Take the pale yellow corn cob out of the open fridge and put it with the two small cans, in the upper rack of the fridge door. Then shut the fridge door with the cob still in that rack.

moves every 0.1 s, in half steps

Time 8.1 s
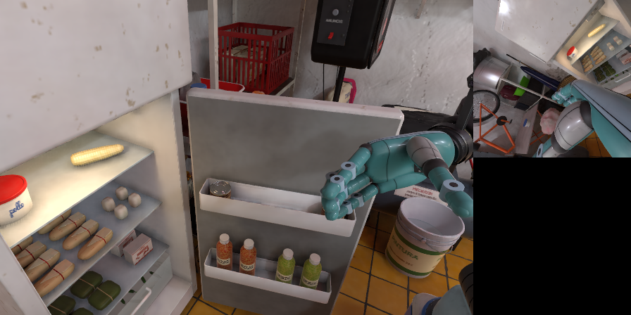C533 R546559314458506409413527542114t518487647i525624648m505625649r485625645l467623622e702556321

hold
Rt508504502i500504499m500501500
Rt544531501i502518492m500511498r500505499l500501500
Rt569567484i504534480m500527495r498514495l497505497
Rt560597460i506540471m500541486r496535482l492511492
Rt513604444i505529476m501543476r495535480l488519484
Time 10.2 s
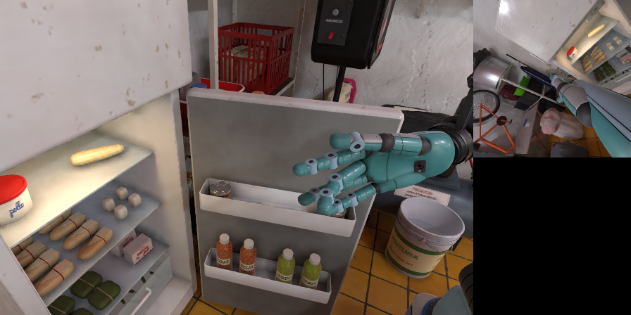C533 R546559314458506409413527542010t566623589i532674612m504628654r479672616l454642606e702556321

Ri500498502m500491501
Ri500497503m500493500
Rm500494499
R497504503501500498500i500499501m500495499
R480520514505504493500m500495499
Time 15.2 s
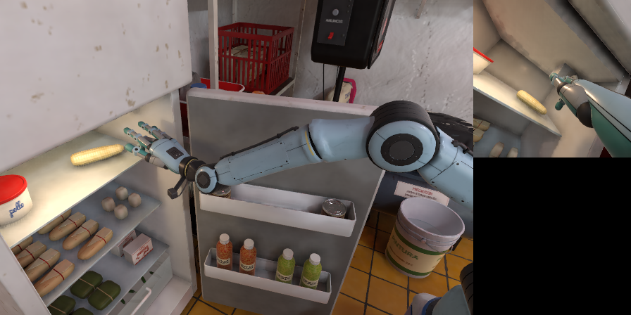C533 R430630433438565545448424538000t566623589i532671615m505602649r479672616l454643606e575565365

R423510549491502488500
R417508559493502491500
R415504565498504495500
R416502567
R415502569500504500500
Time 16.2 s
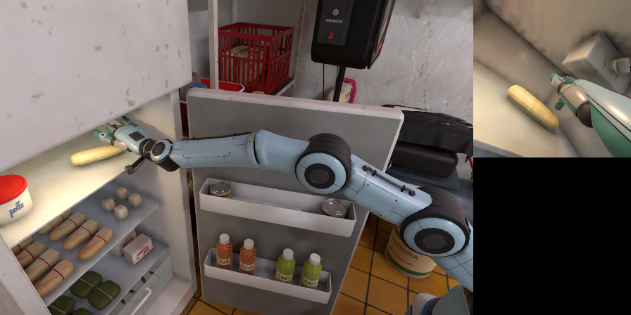C533 R399633457444570544445429543000t566623589i532671615m505602649r479672616l454643606e549591379

R475530521498502499500
R488536510498502499500
R497536501499500497500
R505530493
R510522484498498499500
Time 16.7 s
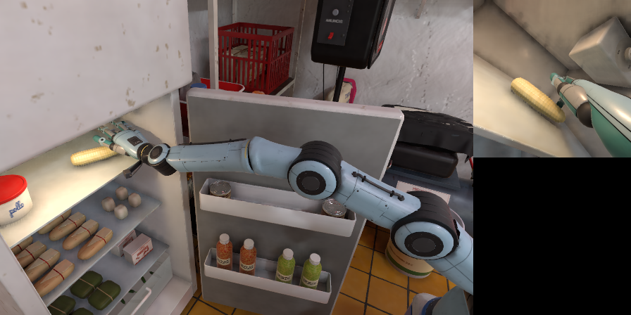C533 R397639458445571544444430544000t566623589i532671615m505605649r479672616l454643606e546597381

R514516473m499497500
R519512466m499492499
R520510463499496497500m500487499
R523510459m501484498
R524510458499496497500m502484498
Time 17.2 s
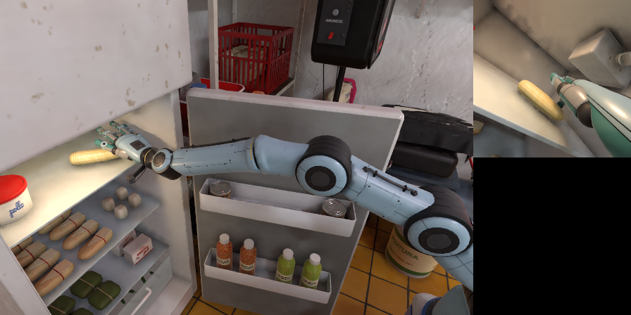C533 R401639452444571543444430543000t566623589i532671615m504603648r479672616l454643606e549592378

R523512455499496497500m503485498
R520512456m503486499
R518502462m501502501
R519496466498498499500m499511502
R517498470498496499500m498514502
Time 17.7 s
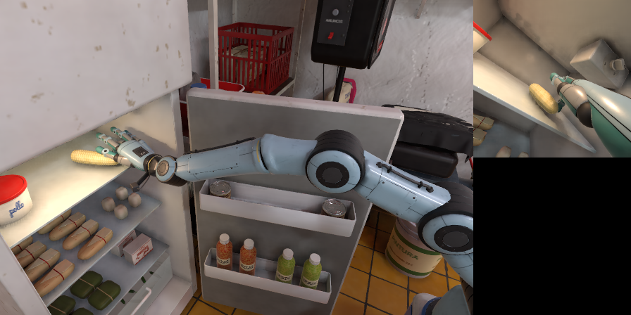C533 R405641444444572541443430543000t566623589i532671615m506598649r479672616l454643606e552586374

R516492474500496500500m497515501
R511474483502498501500m497513500
R506460489503500503500m499505500
R510448491m501496500
R522448487503500503500m502492500
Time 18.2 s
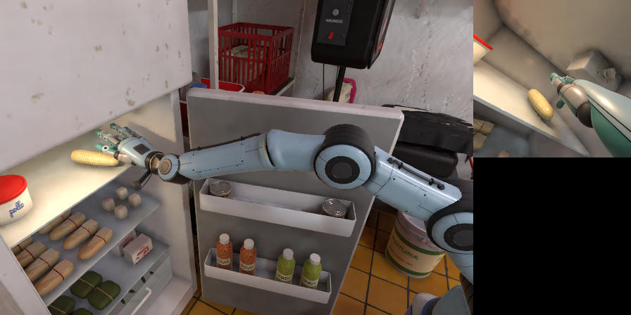C533 R407635441442570542443429541000t566623589i532671615m504607649r479672616l454643605e555582372

R547458475501498503500
R566470464
R558484468
Rm500499500
hold
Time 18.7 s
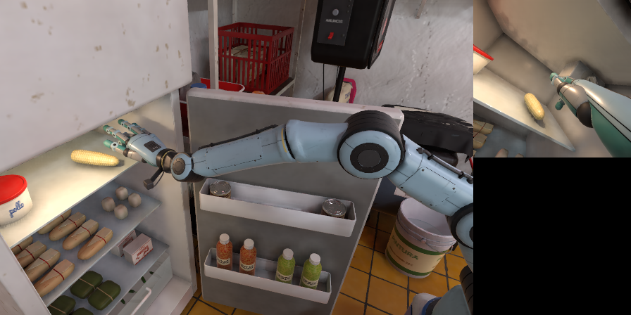C533 R416630436441569542444428540000t566623589i532671615m505603649r479672616l454643605e564572368

hold
hold
hold
Rt503498502i500498503l499502498
Rt521477514i499488513m500503500r500490510l499500499
Rt524443536i498474523m501511500r502443528l502476516
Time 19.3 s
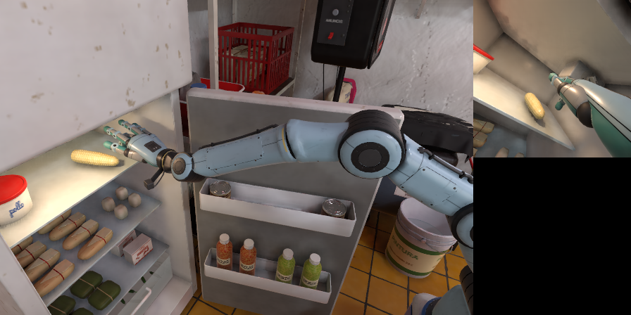C533 R416630436441569542443428540000t572618593i532668619m505603649r479671618l453644604e564572368

Rt498410552i497464527m502518501r506392506l513428516
Rt447393546i497466521m502518500r508392459l521407481
Rt434421526m502512499r507435436l516432453
Rt448456506l512474452
Rt477479496i500497501l505498478
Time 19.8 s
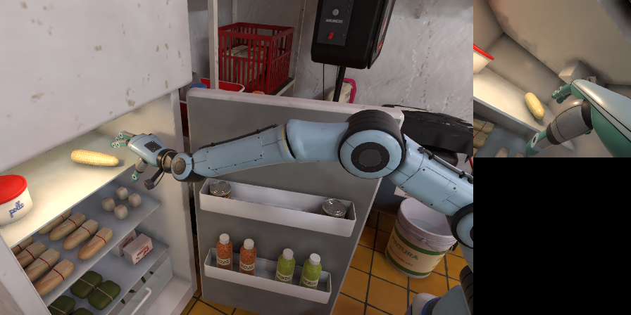C533 R416630436441570542443428540110t528497650i528626648m507624649r488548583l473547578e564572368

Rt490490497r500500496l503500493
R502500501495504502500t495500499i500493501m500496500l501500498
R501500503486512510500t498507500i500490501m500492500
R503500503475520516500t499511500i500488500m500490500
R503502503467528522500t500511500i500490500m500489500
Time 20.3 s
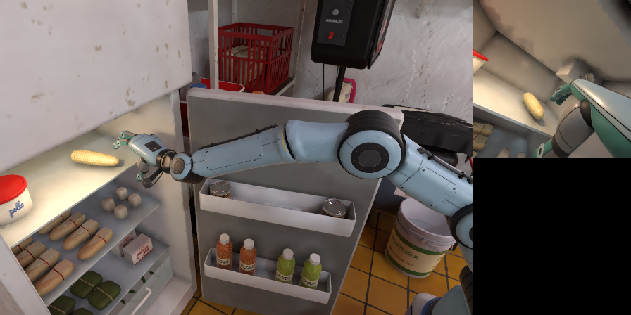C533 R416630436440570540449429548102t518496648i528614649m508617649r488548579l474546571e564572367

R503500503461534526500t500507500i500490500m500489500
R503502503455538531500t500506500i500495500m500495500
R504504506452540532500t500505500i500496500m500495500
R505502504452542532500t500505500m500498500
R505502504452542532500t501514500i500493500m500493500r500500497l501501497
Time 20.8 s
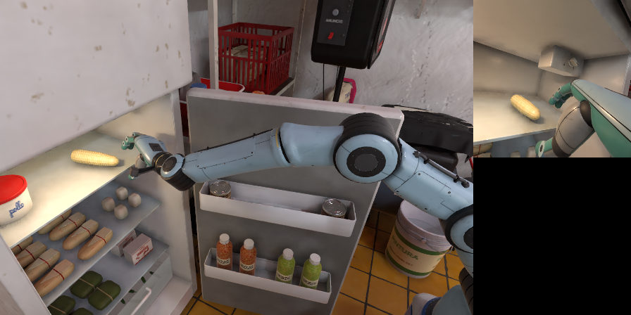C533 R417630436435568534478441578081t518507648i528605649m508607649r488548579l474546571e561572365

R503504503452542532500t500501500i500499500m500498500r500499500l501500500
R503504503455540531500r500500501
R501504503458536527500
R503502503461532524500t500497500
R503502503467528522500
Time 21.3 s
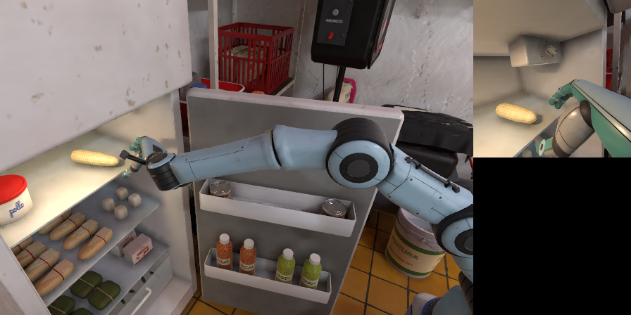C533 R417630437430564531511467594078t518508648i528603649m508604649r488548579l475546571e557574363

R502502501475522516500
R502500501484514509500
hold
hold
R500498500
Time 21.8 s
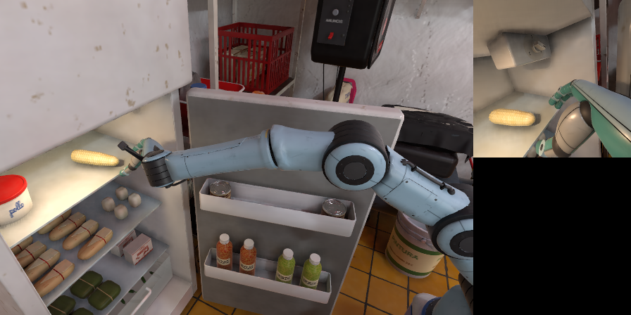C533 R417631437428563530522480595079t518507648i528604649m508604649r488548579l475546571e555575363

hold
R495500502t500503500i500498500m500498500
R472504513t500502500i500499500m500499500
R444510525500498500500t500510500i500495500m500495500r500500498l500500498
R427514531t500501500i500499500m500499500r500500499l500500499
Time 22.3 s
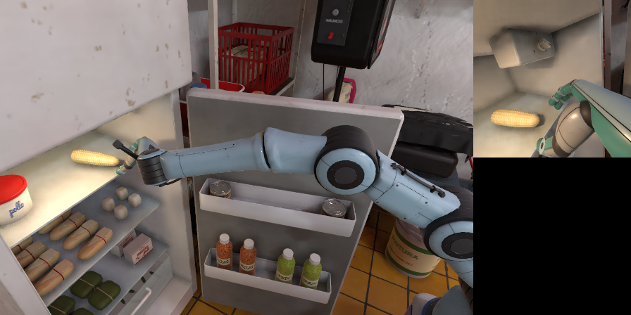C533 R412632439428563530522480595070t518513648i528601649m508601649r488548578l475546571e552578364

R421514529t500505500i500497500m500498500
R425510524502498501500t500497500i500501500r500500501l500500501
R429508519
R433508516
R438506514
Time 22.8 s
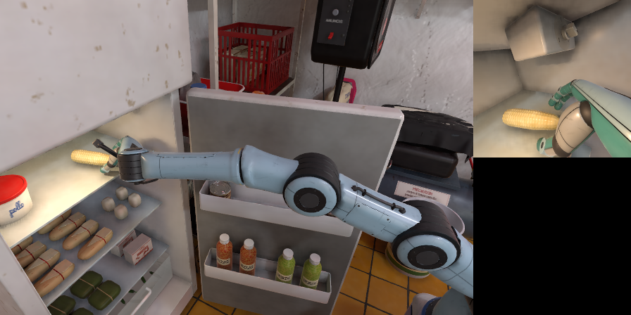C533 R398633444429563529521479596072t518511648i528601649m508601649r488548578l474546571e540597368

R456506510
R475502506
hold
hold
R500502500
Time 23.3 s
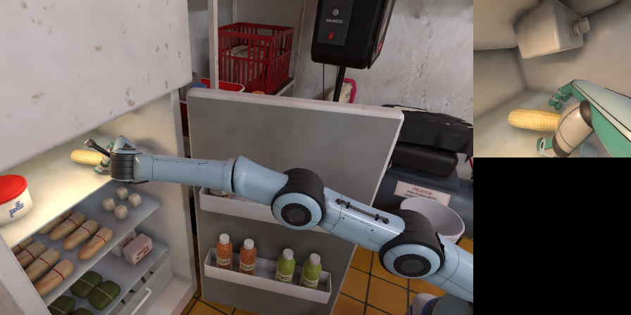C533 R393634445428563530521479595072t518511648i528601649m508601649r488548578l474546571e535608369

hold
hold
Rt500504500i500496500m500497500
Rt500505500i500495500m500495500
Rt500505500i500495500
Rt500504500i500495500m500495500
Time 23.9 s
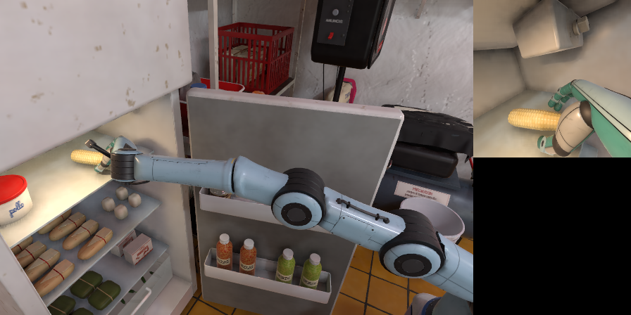C533 R393634445428563530521479595063t518515648i528596649m507597649r488548578l474546571e535608369

Rt500504500i500495500m500495500
Rt500504500i500495500m500495500
Rt500504500i500495500m500495500
Rt500504500i500495500m500495500
Rt500504500i500495500m500495500
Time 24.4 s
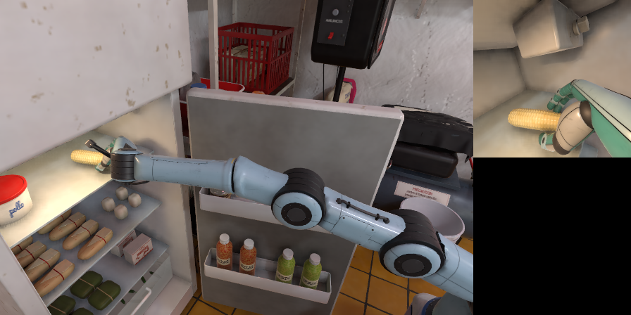C533 R393634445428563530521479595050t518521648i528589649m507589649r488548578l474546571e535608369

Rt500504500i500495500m500495500
Rt500504500i500501500m500495500
Rt500499500m500495500
Rt500507499i500496499m500497499l500500499
Rt501523495i499487498m500491497r500500497l501500497
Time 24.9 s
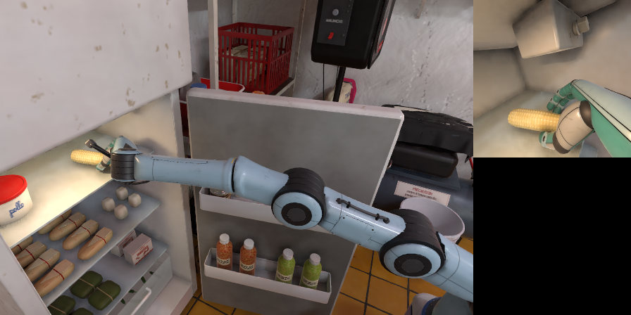C533 R393634445428563530521479595044t518523648i528586649m507584649r488548578l474546571e535608369

Rt503537489i498480496m499485494
Rt503539487i498481495m499483493r500500496l501501497
Rt503539487i498479495m499481493r500500497l501501497
Rm500480493r500500497l501501497
Rr500500497l500501497
Rr500501497l500500497
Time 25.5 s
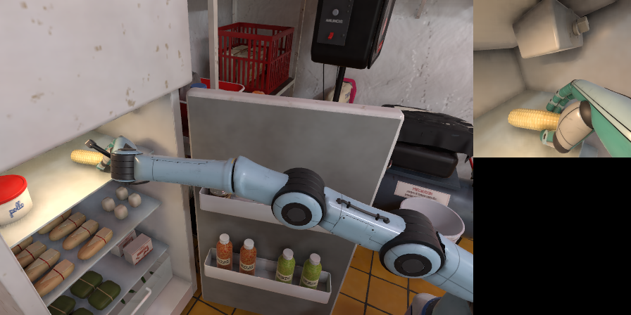C533 R393634445428563530521479595040t518526648i529585649m508584649r488548572l475548565e535608369

Rt503539487r500501497l500500497
Rr500501497l500501497
R500498500
R507488498r499501497
R517476495l500501499
R531466492
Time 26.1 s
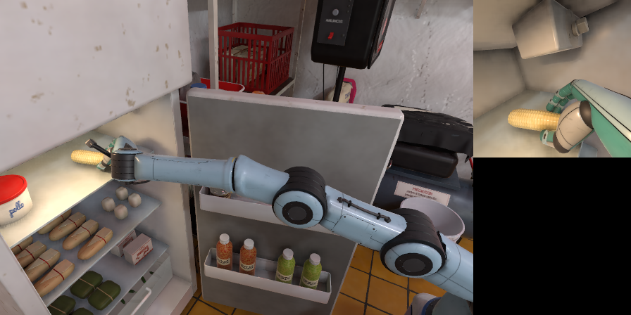C533 R394633444428563530521479596040t518526648i529584649m508584649r488549567l474549561e536606369

R543462488r500502499
R564470483
R581476476t506539487
R593480472
R592484474
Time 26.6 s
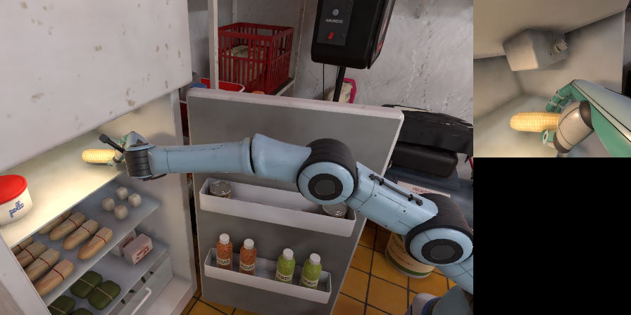C533 R406628441428563530521479595040t517526648i529583649m508584649r488551567l474550561e547585366

R567490480
hold
hold
hold
Rt507540486
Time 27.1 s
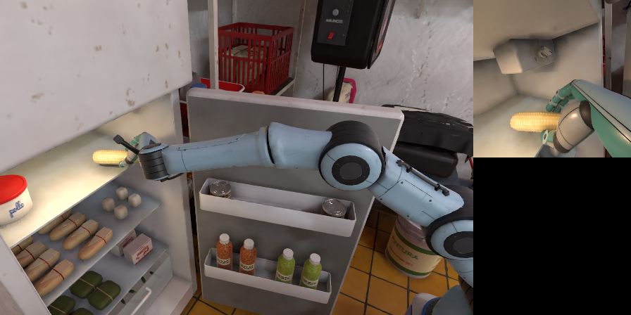C533 R415627439428563530521479596040t517526648i529583649m508584649r488551567l474550561e554576364

hold
hold
hold
R500496500
hold
R500496500499500502500
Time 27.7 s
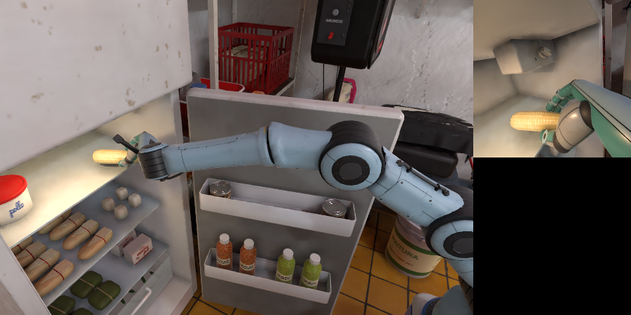C533 R415627439428563530521479596040t518526648i529583649m508584649r488551567l474550561e554576364

hold
hold
R534490483508496496500
R565482466516492491500
R582474455526486486500
R580474456530484483500
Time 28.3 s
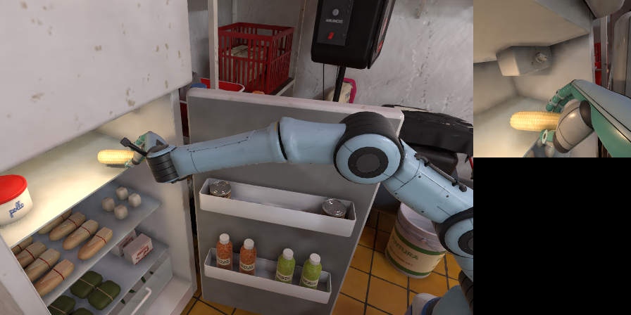C533 R422624435429563531517472595040t518526648i529584649m508584649r488551567l474550561e561568361

R576482460533484480500
R580482461533482480500
R588484462535482481500
R596488463535482481500
R604492465533484480500
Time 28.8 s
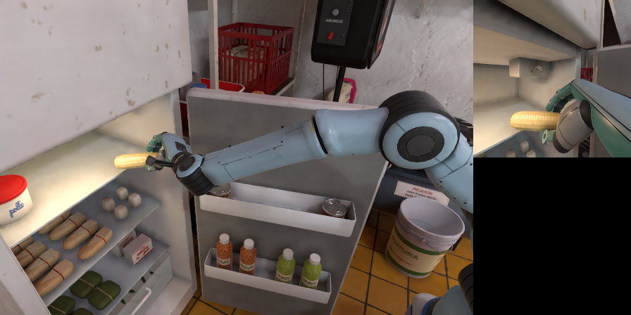C533 R439621428434564538500449586040t518526648i529583649m508584649r488551567l474550561e576557356

R610494467530484481500e593458478
R622496470530484481500
R630498468530484481500
R639500467530484481500
R642500466530484483500
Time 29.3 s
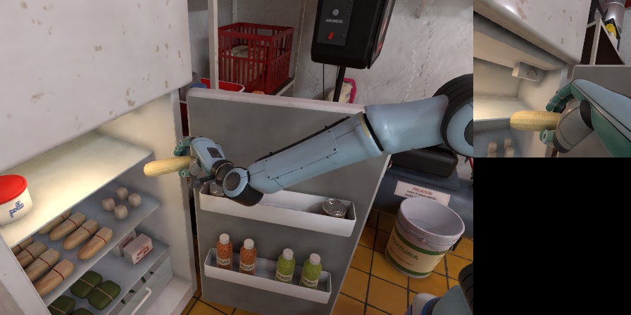C533 R464620421438564545483432572040t519526648i529583649m508584649r488551567l474550561e596548351

R644500467530484483500
R643500469530484483500
R641500470530486481500
R636500471530486483500
R636502471528486482500
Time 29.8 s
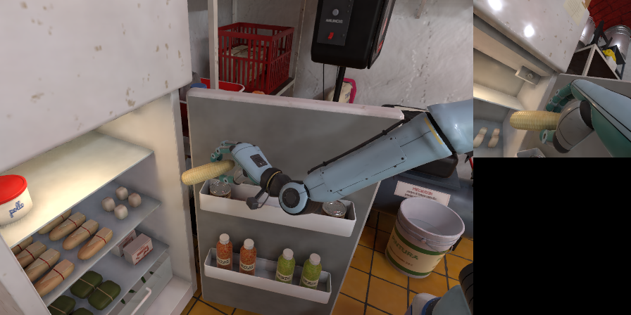C533 R492620415440561552468422553040t519526648i529583649m508584649r488551567l474550561e620541346

R635502472528486482500
R631504479528486480500
R623506489530486483500
R611508498527486484500
R599512508524488485500
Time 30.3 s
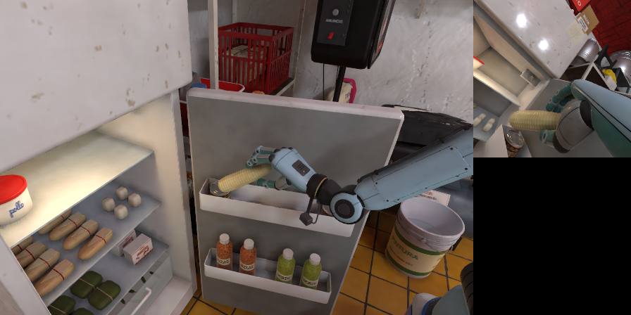C533 R518621412441556558454418533040t519526648i529583649m508584649r488551567l474550561e641539340

R578516530523488485500
R554520549522490487500
R532518546
R515510529
Rt505539487i497480494
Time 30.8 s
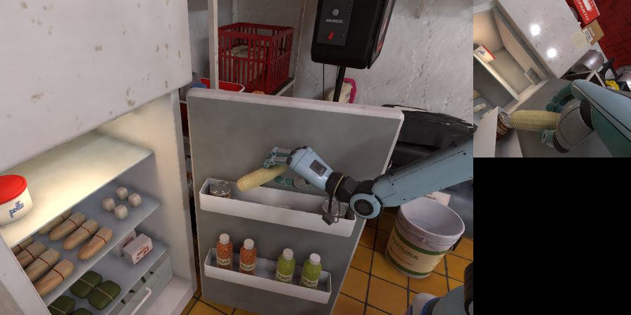C533 R529625419442553561445418519040t519526648i529583649m508584649r488551567l474550561e644540339

hold
R499498502500500500500
R500498500
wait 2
R504526506502502501500
R509552512504502499500
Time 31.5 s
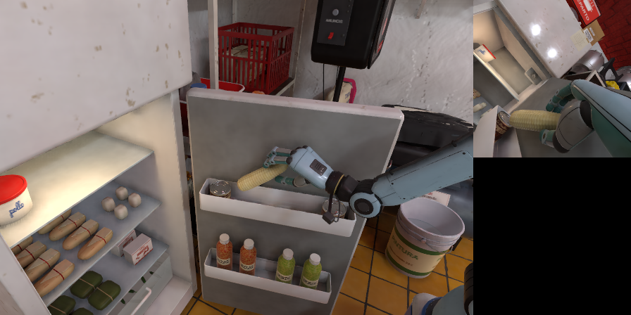C533 R529625419442553562445419519040t520526648i529583649m508583649r488551567l474550561e644540339

R512574515
R512574515504502499500
R509570510
R506562506
R503554503
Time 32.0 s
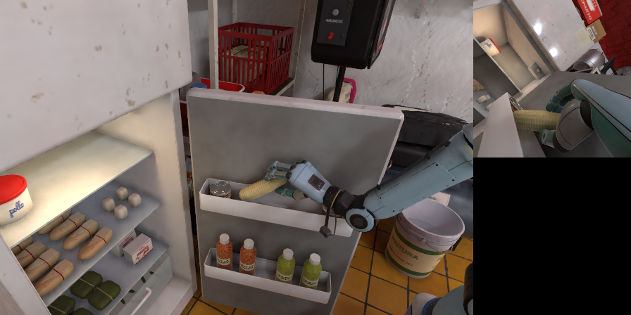C533 R531639422443552563445419518040t520526648i529583649m508583649r488551567l474550561e634544347

R501544503
R502530501
hold
hold
hold
